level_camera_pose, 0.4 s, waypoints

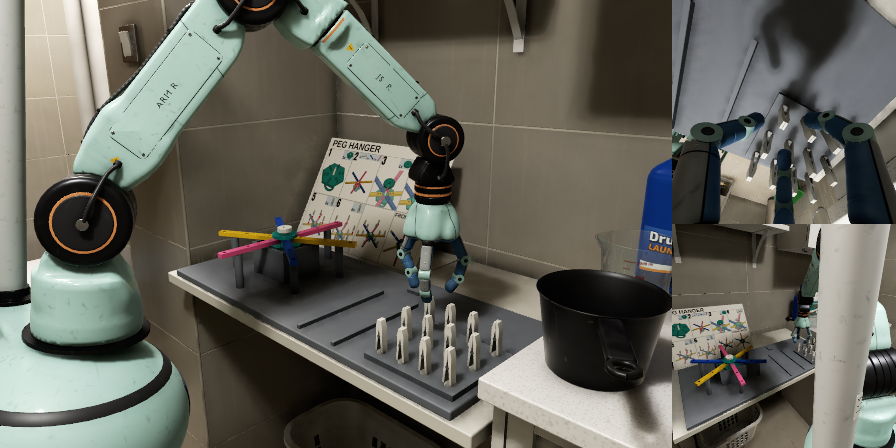R 150 374 895, 0 100 1, 66 1 -75, 52, tips 0 -34 146, 30 17 146, -29 17 147. Base. Camera 479, -1 28 96, 100 2 0
R538594474500600501566501425052t500500500i500500500m500500500 B500500500

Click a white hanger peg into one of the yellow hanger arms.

R538600474500600500567500426028t500512500i490494500m510494500 B499500500
